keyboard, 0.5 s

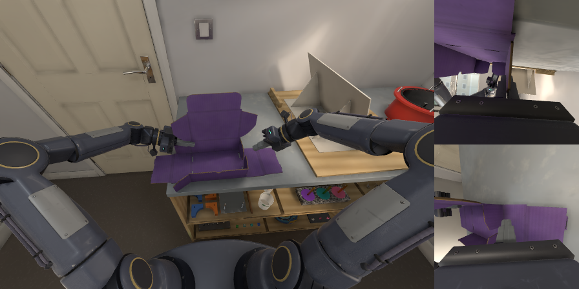R 160 501 435, -63 76 18, 78 61 15, 0. L -105 497 456, 94 34 8, -10 3 99, 2. Base. Head -4 48. Camera 560, 0 74 67, 100 0 0

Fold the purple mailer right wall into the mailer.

R> d102 f10 w16 k10 q2 l15 L> r35 x2
